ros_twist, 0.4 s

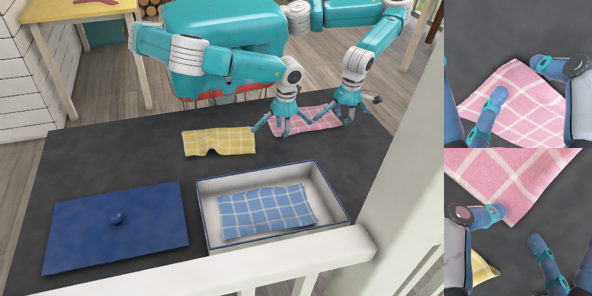R 373 96 37, 0 0 -100, 99 -11 0, 34, tips 0 -24 123, 96 0 108, 0 24 123, -96 0 109. L 383 313 37, 0 0 -100, 99 -11 0, 34, tips 0 24 123, 94 0 111, 0 -23 123, -96 0 109. Base. Camera 1101 -300 719, -70 19 -69, 28 96 -3

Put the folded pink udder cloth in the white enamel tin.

right_twist: {linear: {x: 0.000, y: 0.000, z: -0.059}, angular: {x: 0.00, y: 0.00, z: 0.00}}
right_gripper: {position: 0.034}
right_thumb: {thumb_x: 0.000, thumb_y: 0.000, thumb_z: 0.000}
right_index: {index_x: 0.000, index_y: 0.000, index_z: 0.000}
right_middle: {middle_x: 0.000, middle_y: 0.000, middle_z: 0.000}
right_ring: {ring_x: 0.000, ring_y: 0.000, ring_z: 0.000}
left_twist: {linear: {x: -0.001, y: 0.000, z: -0.058}, angular: {x: 0.00, y: 0.00, z: 0.00}}
left_gripper: {position: 0.034}
left_thumb: {thumb_x: 0.000, thumb_y: 0.000, thumb_z: 0.000}
left_index: {index_x: 0.000, index_y: 0.000, index_z: 0.000}
left_middle: {middle_x: 0.000, middle_y: 0.000, middle_z: 0.000}
left_ring: {ring_x: 0.000, ring_y: 0.000, ring_z: 0.000}
cmd_vel: {linear: {x: 0.000, y: 0.000}, angular: {z: 0.000}}
